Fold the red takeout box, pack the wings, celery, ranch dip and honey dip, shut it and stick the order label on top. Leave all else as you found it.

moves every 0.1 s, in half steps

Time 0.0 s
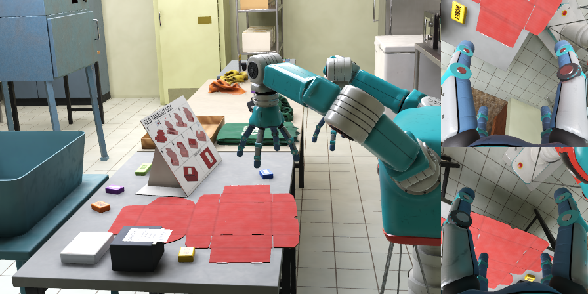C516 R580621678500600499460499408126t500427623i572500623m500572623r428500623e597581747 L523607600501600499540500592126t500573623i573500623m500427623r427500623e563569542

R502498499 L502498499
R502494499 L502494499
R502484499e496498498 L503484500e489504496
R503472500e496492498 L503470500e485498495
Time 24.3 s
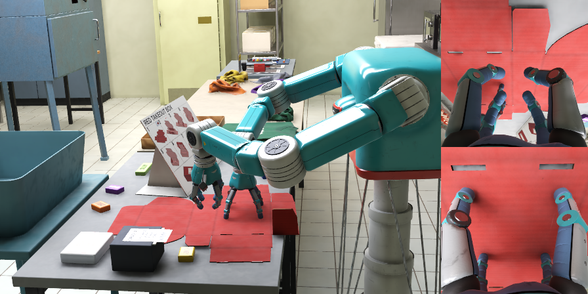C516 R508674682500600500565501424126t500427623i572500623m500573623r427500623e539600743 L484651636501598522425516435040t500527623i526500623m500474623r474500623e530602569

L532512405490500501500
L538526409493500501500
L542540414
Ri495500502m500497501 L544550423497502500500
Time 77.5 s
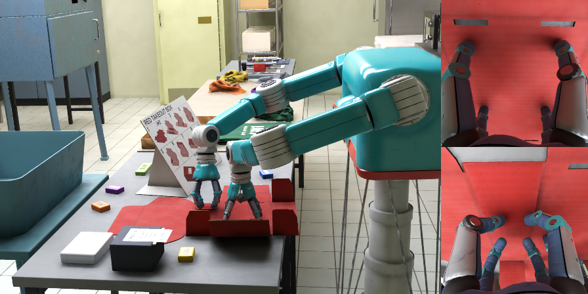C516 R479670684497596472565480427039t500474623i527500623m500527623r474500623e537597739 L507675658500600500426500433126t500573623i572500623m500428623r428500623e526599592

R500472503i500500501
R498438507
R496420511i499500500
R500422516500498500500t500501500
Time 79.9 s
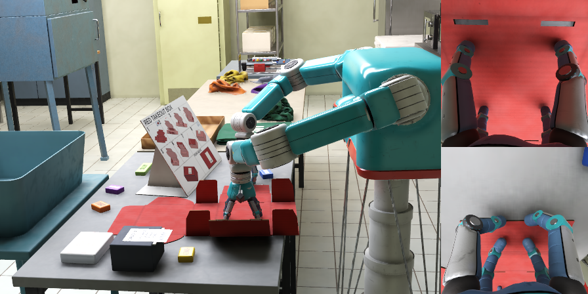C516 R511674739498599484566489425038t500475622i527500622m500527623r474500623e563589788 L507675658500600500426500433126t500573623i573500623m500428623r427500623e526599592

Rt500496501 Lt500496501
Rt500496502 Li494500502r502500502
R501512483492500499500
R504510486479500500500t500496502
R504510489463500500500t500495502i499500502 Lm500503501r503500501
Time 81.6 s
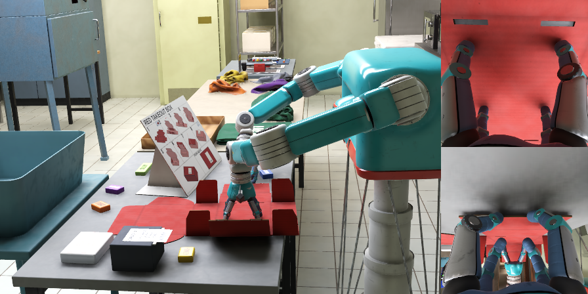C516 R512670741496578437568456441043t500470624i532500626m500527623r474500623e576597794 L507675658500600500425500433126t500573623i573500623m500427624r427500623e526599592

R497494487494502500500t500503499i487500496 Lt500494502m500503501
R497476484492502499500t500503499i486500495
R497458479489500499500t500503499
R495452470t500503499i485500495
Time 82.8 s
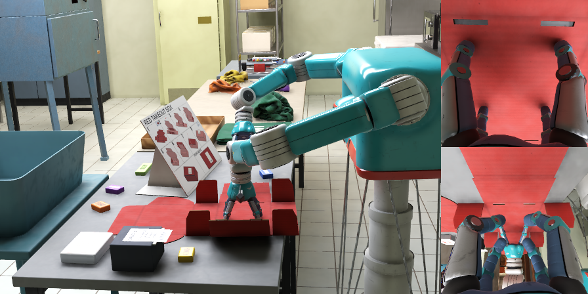C516 R511645722496584446567462436039t500474623i526500623m500527623r474500623e569583794 L507675658500600500426500433126t500573623i573500623m500427623r427500623e526599592

R494464437510500499500 Lt500495502i494500503
R494472434510500499500
R495480433512500498500e453486464
R494486431512500498500e448488455
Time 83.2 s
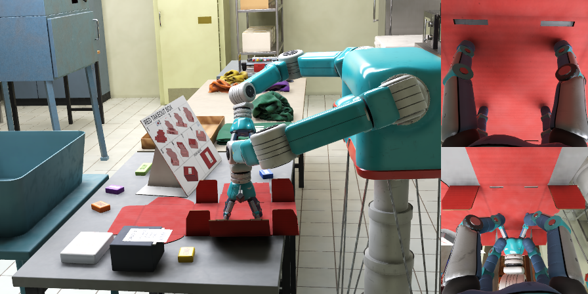C516 R510640709497588452567466433040t500473623i527500623m500527623r474500623e560580787 L507675658500600499426500433126t500573624i573500624m500427623r427500623e526599592

R493492433513500500500e450488453 Lt500495501
R496498449512500498500 Lm500503502
R498500467507500499500 Lt500496501r504500502
R497500479503500500500 Li494500502
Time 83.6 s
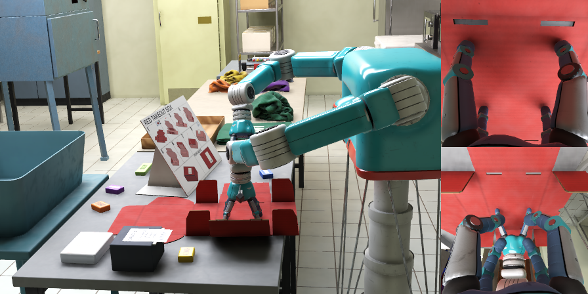C516 R509640697497591459566471431040t500473623i527500623m500527623r474500623e551578778 L507675658500600500425500433126t500573623i573500624m500427623r427500623e526599592

R499502483503500500500
R497502484
R497502484503500500500 Li493500502
R497502484 Lm500503501
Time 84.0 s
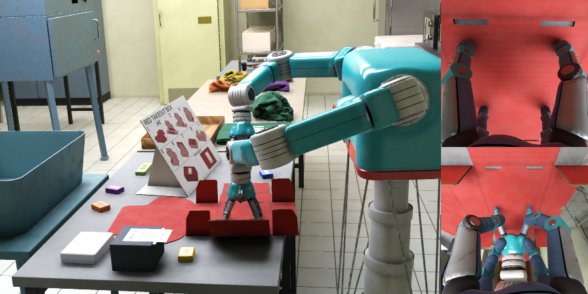C516 R509640694497592461566473430040t500473623i527500623m500527623r474500623e548578775 L507675658500600500425500433126t500573623i573500623m500427623r427500623e526599592

R497502487503500500500 Li493500502
R498494507504500499500
R500484531504500499500
R502474558504500499500 Lm500503501
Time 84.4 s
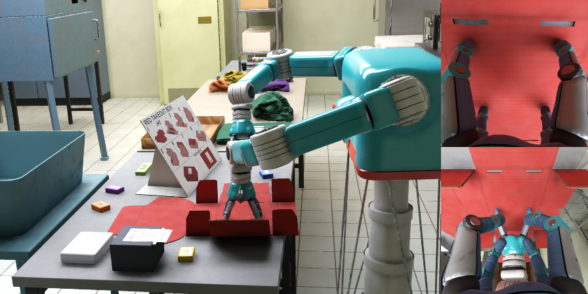C516 R509639695497593464566475429040t500473623i527500623m500527623r474500623e548577775 L507675658500600500425500433126t500573623i573500623m500427623r427500623e526599592

R502472577509500498500 Lt500495502
R503476581520500499500
R503480574527500498500
R501488547519500497500e509472508
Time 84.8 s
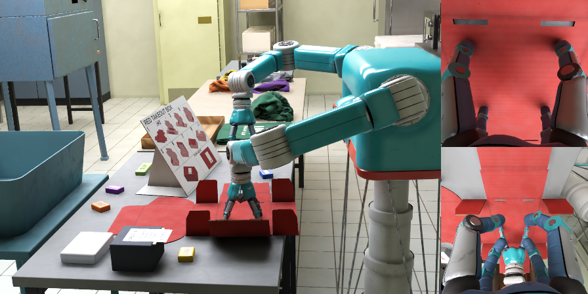C516 R510633714498598478566485426040t500473623i527500623m500527623r474500623e554571782 L507675658500600500425500433126t500573623i573500623m500427623r427500623e526599592

hold
hold
Li492500503
Lt500494502r503500501
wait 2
R497500500 Lt500494503
hold
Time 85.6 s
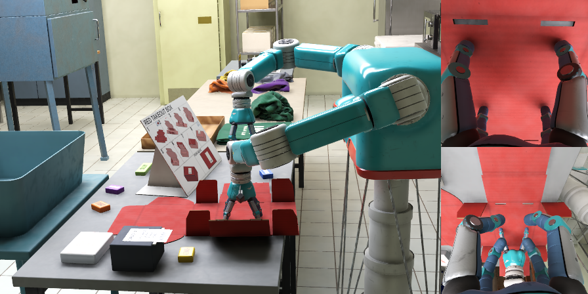C516 R510633714499598479566485426040t500473623i527500623m500527623r474500623e554569782 L507675658500600500425500433126t500573623i573500623m500427623r427500623e526599592

Lt500493503i492500504m500504502
hold
Lt500494502
R500514518 Li492500503
R502542548497500500500
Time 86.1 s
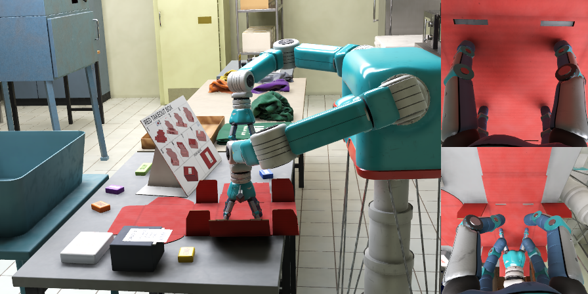C516 R510635716499598479566485426040t500473623i527500623m500527623r474500623e555569783 L507675658500600500425500433126t500573624i573500624m500427623r427500623e526599592

R504564570494500502500
R504570576493500501500 Lt500495501i492500502
R503568574494500500500
R503568574494500500500 Lm500504501
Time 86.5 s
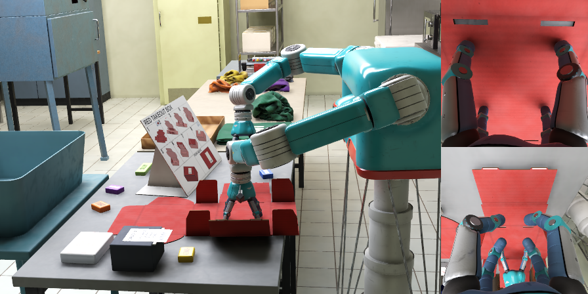C516 R511649731498597475566482427040t500473623i527500623m500527623r474500623e564576790 L507675658500600500425500433126t500573623i573500623m500427623r427500623e526599592

R505572564494500500500 Lt500495502
R503582550493500501500e519534510
R501582528493500501500
R499568508493500501500
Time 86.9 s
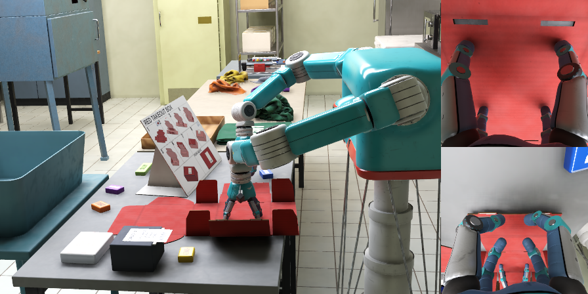C516 R512667742498595470566479428040t500473623i527500623m500527623r474500623e568584793 L507675658500600500425500433126t500573623i573500623m500427623r427500623e526599592

R498544494490500501500 Lm500504502r504500501
R497518484486500502500
R499502483479500503500
R500498487470500502500
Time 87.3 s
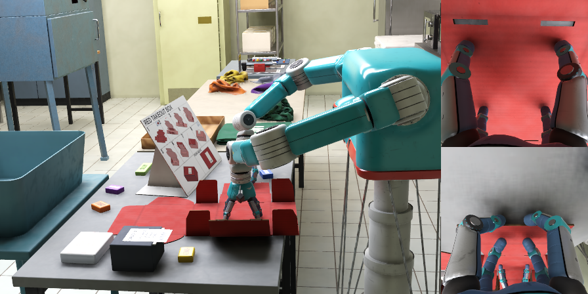C516 R512672740497591460567472431039t500474623i527500623m500527623r474500623e569590792 L507675658500600500425500433126t500573623i573500623m500427623r427500623e526599592

R501496492464500501500
R499494496463500500500t500499501
R499488498466500500500 Lr503500502
R497478500473500502500t500499500 Li492500503
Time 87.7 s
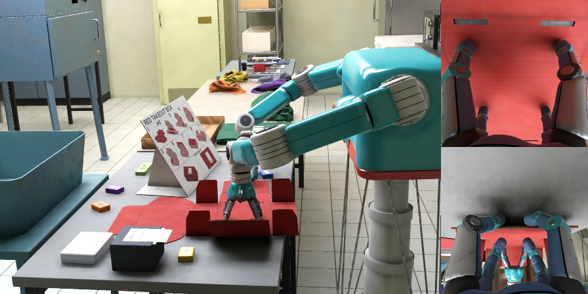C516 R512671739496580440567457439040t500473623i527500623m500527623r474500623e575597794 L507675658500600500425500433126t500573623i573500623m500427623r427500623e526599592

R497478500483500501500
R497488500 Lm500504502
Lt500494502
hold
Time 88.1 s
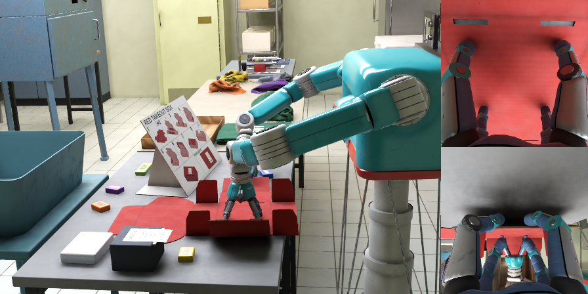C516 R512668738495573432567452444041t500472623i527500623m500527623r474500623e576598794 L507675658500600500425500433126t500573623i573500623m500427623r427500623e526599592

hold
R499480490t500501500
R499462480e495472507 Li492500504
R497454479504500499500 Lt500494503
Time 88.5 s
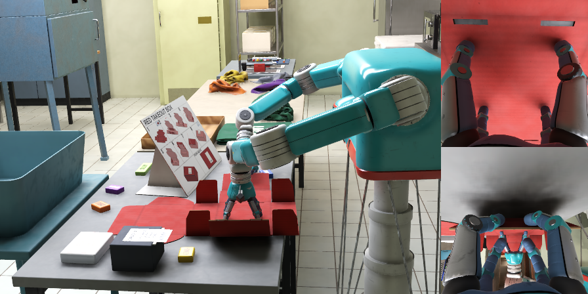C516 R512664736495573432567452444040t500473623i527500623m500527623r474500623e576595795 L507675658500600500425500433126t500573623i573500623m500427623r427500623e526599592

R496454477509500498500
R496456474510500499500
R497458471511500501500 Lt500494502
R497456466513500500500 Li492500502
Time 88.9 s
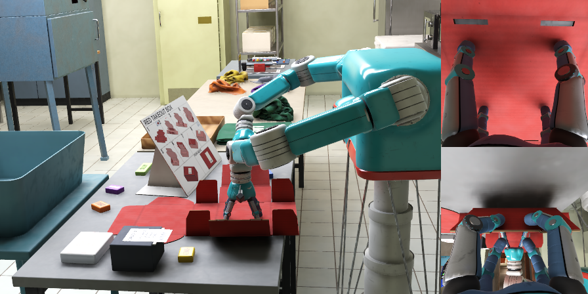C516 R511653730495579439567457439040t500473623i527500623m500527623r474500623e573587795 L507675658500600499425500433126t500573624i573500624m500427623r427500623e526599592

R497454460514500498500
R495456451516500497500i499500500 Lt500495502r504500501
R494458444514500498500
R495464439510500499500e459474474 Lm500504501
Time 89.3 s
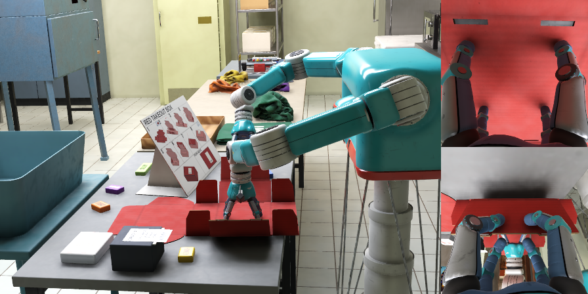C516 R511645720496585447567463435040t500473623i527500623m500527623r474500623e567580792 L507675658500600500425500433126t500573624i573500623m500427623r428500623e526599592

R494470434507500499500 Lt500495501
R494478431510500499500t500501499i499500499
R494486431514500498500
R495492436514500498500
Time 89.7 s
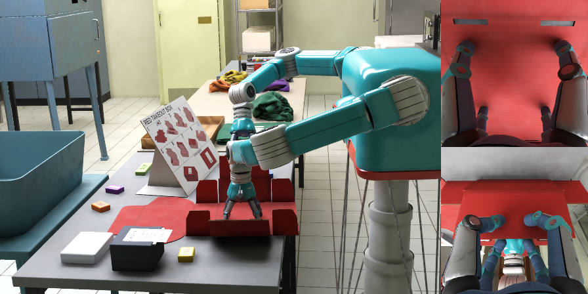C516 R510640706497589454566468433039t500474623i527500623m500527623r474500623e556577784 L507675658500600500425500433126t500573623i573500623m500427623r427500623e526599592

R496496446512500498500t500500501i499500500 Lr503500502
R496500461507500499500t500499501 Lt500495502
R496502477
R497502484503500500500 Lm500504502
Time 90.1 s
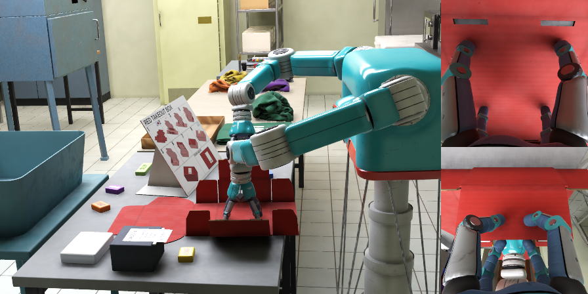C516 R509640696497592460566472431040t500473623i526500623m500527623r474500623e550576777 L507675658500600500425500433126t500573623i573500623m500427623r427500623e526599592

R497502484
R497504481503500500500e486496480
R497502487503500500500i500500501
R500494506503500500500
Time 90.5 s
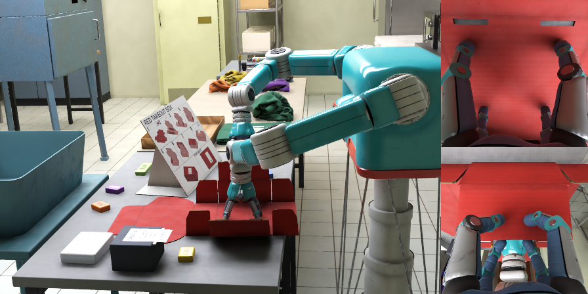C516 R509640693497593462566473430040t500473623i526500623m500527623r474500623e547576773 L507675658500600500425500433126t500573623i573500623m500427623r427500623e526599592

R500486531504500499500
R501476557507500499500 Lr504500501
R503470574510500499500 Lt500495502
R503472581517500499500
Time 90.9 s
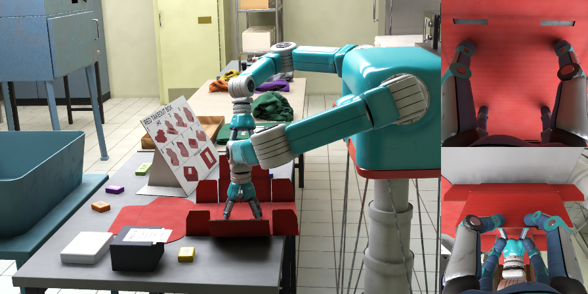C516 R510635707497595469566478428040t500473623i527500624m500527623r474500623e552571779 L507675658500600500425500433126t500573623i573500623m500427623r427500623e526599592

R502480577526500496500i500500499
R501490547520500499500
R499496517 Lt500494502
hold
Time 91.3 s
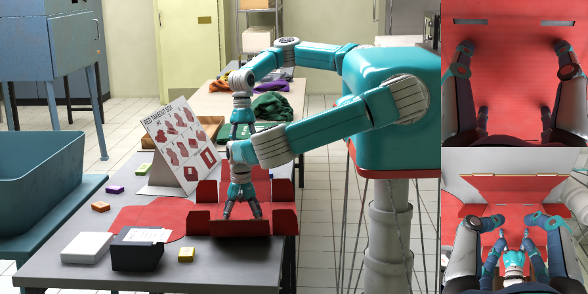C516 R510633715498598479566486426040t500473623i527500623m500527623r474500623e555567782 L507675658500600500425500433126t500573623i573500623m500427623r427500623e526599592

hold
R460516484507500496500t500501500m500499500e466504460 L504494499t500493502i491500502m500506501r507500501
R422534467516500494500t500505498i495500498m500493498r506500498 L504468499t500487500i487500500m500513500r513500500
R408536457519498494500t500502500i498500500m500498500r502500500 L500452497i490500499
